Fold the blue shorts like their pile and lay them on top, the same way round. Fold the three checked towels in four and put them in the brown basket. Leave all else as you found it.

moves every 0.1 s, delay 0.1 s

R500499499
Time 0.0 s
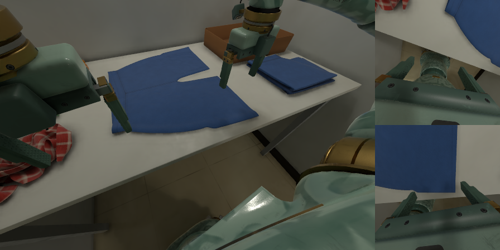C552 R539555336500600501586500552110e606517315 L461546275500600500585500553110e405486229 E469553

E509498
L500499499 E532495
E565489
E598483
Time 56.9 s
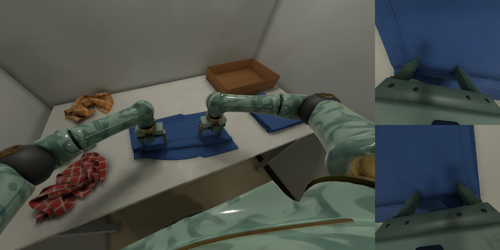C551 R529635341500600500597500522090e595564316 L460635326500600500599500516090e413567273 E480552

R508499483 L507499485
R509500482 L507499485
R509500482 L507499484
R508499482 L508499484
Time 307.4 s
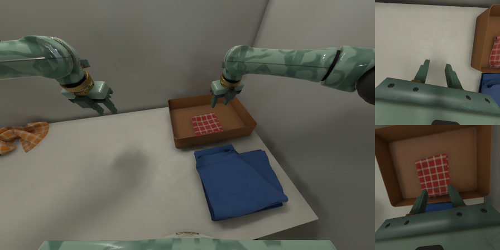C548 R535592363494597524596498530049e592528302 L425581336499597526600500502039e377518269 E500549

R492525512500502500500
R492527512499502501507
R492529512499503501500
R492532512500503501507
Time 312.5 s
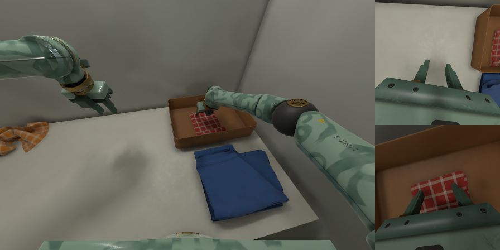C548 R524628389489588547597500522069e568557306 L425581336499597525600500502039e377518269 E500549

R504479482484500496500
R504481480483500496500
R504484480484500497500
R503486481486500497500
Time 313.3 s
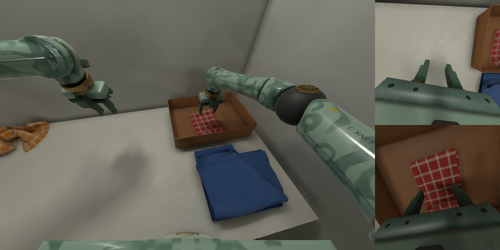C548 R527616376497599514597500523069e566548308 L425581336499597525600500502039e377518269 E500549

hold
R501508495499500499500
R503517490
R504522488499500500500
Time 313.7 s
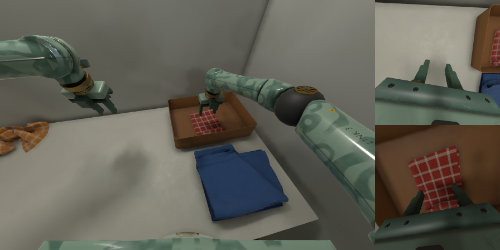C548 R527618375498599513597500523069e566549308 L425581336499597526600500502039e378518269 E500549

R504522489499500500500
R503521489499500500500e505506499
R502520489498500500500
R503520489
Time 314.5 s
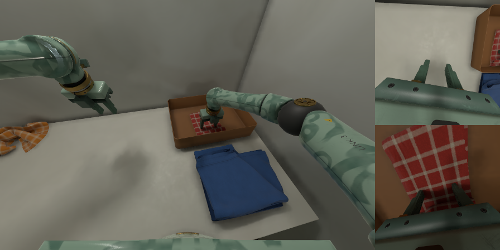C548 R530635367498599510597500522069e571556306 L425580336499597525600500502039e377518269 E500549

hold
hold
R500501499
R499502500
R499503500
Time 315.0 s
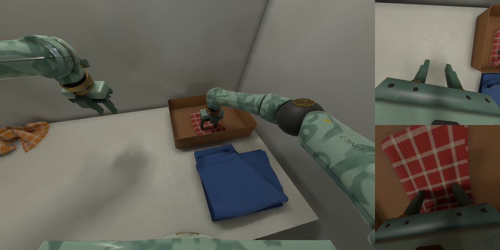C548 R530635367498600509597500522069e570556306 L425580336499597526600500502039e377518269 E500549

R500503500
R501504500
hold
R500504500500500500500 L500500500
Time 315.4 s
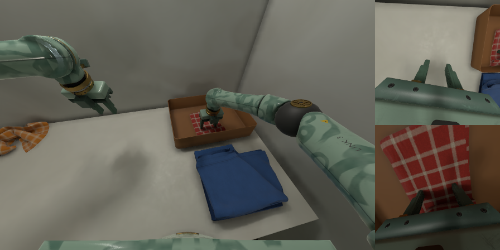C548 R530636368498600510597500522069e570557307 L425580336499597526600500502039e378518270 E500549

hold
R500503502501500500500
R499503504503500501500
R499503507504500501500
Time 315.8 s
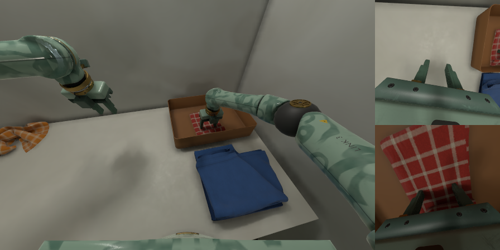C548 R530635368498599510598499522069e569557307 L425581336499597526600500502039e377518269 E500549

R499503508504500501500
R498503508504500501500
R498503509504500501500
R498502510505500501500
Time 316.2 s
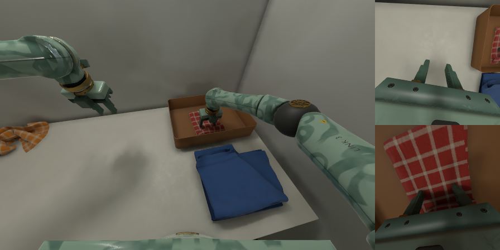C548 R529635372497599516598499522069e569557307 L425581336499597526600500502039e377518269 E500549

R498502511505500501500
R497502510505500501500
R497502510505500501500
R498502509505500501500
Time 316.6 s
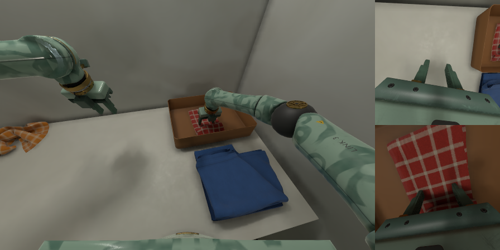C548 R527635376496597522598499522069e567558306 L425580336499597526600500502039e377518269 E500549

R499501508504500501500
R499502507503500501500
R499502506503500501500
hold
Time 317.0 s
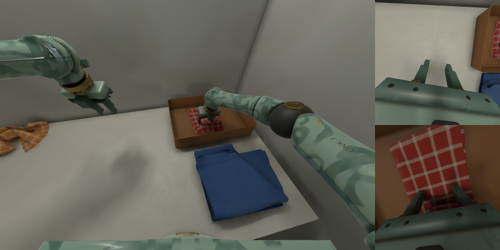C548 R527635379494596527598500522069e566558306 L425580336499597526600500502039e377518269 E500549

R500502501
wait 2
R501498498499500500500
R501496496
R502496494497500500500
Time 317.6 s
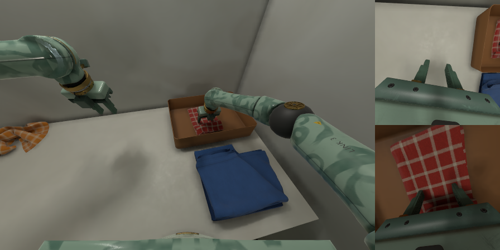C548 R527635379494596528598499522069e567558306 L425581336499597526600500502039e377518269 E500549

R503498492496500499500
R503500489494500499500
R504501486493500499500
R505500485493500499500
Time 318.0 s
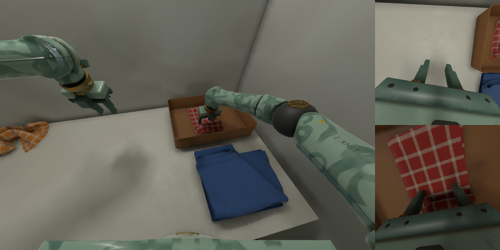C548 R528634376495597522598500522069e568557306 L425580336499597526600500502039e377518269 E500549

R505500484494500498500
R504500484494500498500
R504500483494500499500
R504500483494500499500
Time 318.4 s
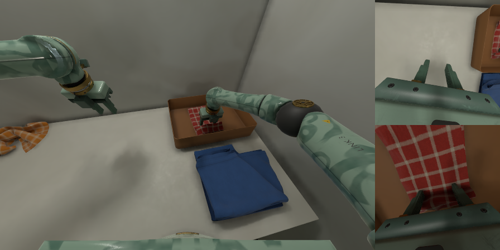C548 R530634369498599513598499522069e571557306 L425580336499597526600500502039e377518269 E500549

R505501484494500499500
R504500484494500499500
R504500485495500499500
R504500486497500499500
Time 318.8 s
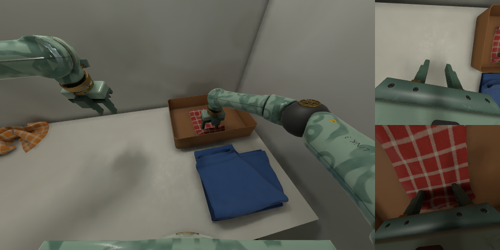C548 R531635363499600505598500522069e574556306 L425581336499597525600500502039e377518269 E500549

R503500487498500499500
R502499488498500499500
R502499489498500500500
R503500490498500500500
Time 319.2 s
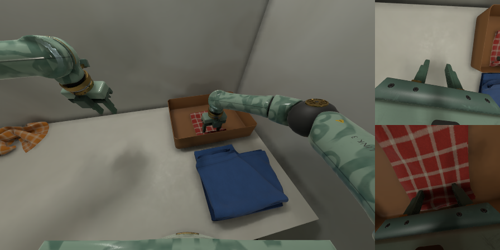C548 R533635357500600501598499522069e577556305 L425581336499597525600500502039e377518269 E500549

R502500491498500500500
R501500494
hold
hold
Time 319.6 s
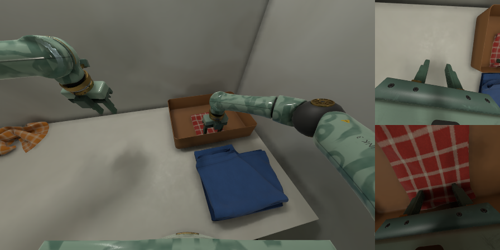C548 R533635354500600499598500522069e580555305 L425581336499597525600500502039e377518269 E500549

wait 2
R500502499
R500503499
R500504500
R500504500
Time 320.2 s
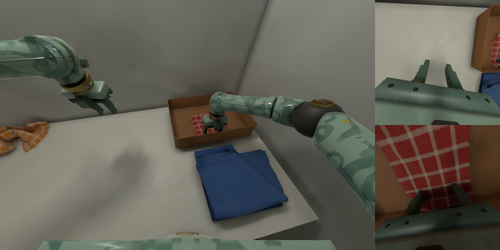C548 R533635354500600499598500522069e580556305 L425581336499597526600500502039e377518269 E500549

R500503499
hold
hold
R500503501
R499503504501500500500
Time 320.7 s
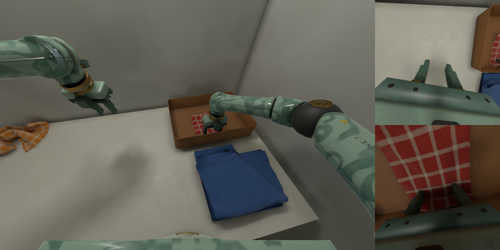C548 R533636354500600499598500522070e579556305 L425581336499597526600500502039e377518269 E500549

R498503506
R498503508502499501500
R498503509503499501500
R497503510503500501500
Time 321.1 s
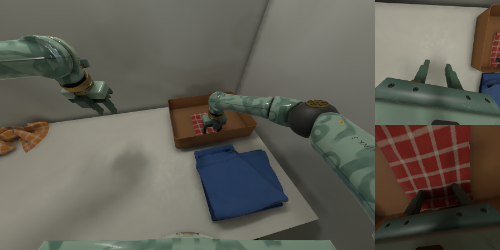C548 R533636356500600500598500522069e578556305 L425581336499597526600500502039e377518269 E500549

R497503511502500501500
R497503512503500501500
R497503512503500501500
R497503512503500501500
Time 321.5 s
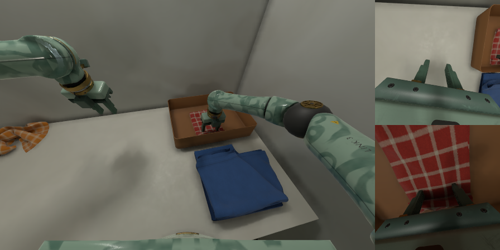C548 R531636361499600504598500522069e575557306 L425581336499597526600500502039e377518269 E500549

R497502511503500501500
R497502510503499501500
R498503509
R498502508502500501500
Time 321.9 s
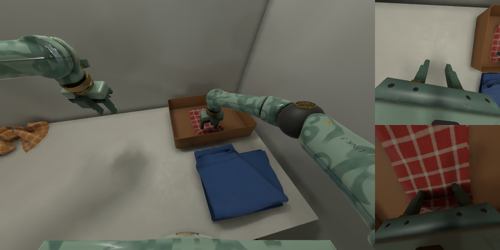C548 R530636365498600508597500522069e572558306 L425581336499597526600500502039e377518269 E500549

R498502506
hold
R500503501501500500500
hold
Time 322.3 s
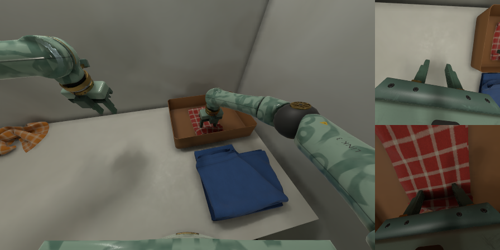C548 R529635368498600509597500522069e569558306 L425580336499597526600500502039e377518269 E500549

hold
hold
R500502502
R499503505502500501500
R498503508503500501500
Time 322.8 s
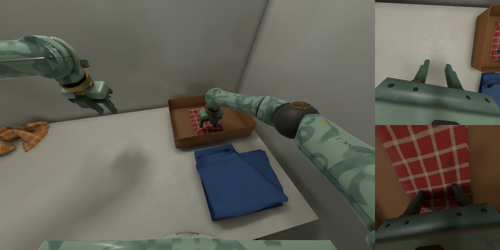C548 R529635368498600510597500522069e569558306 L425580336499597526600500502039e377518269 E500549

R499502508503500501500
R498502508503500501500
R498502509503500501500
R499502507
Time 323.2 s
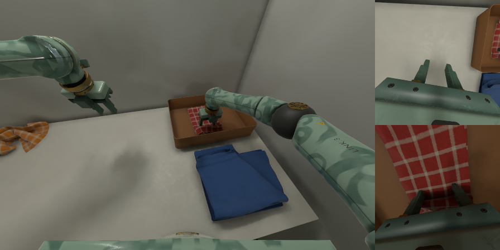C548 R528635371497599514598500522069e568559306 L425581336499597526600500502039e377518269 E500549

hold
hold
hold
hold
R500495502501499500497 L507501502500505501500
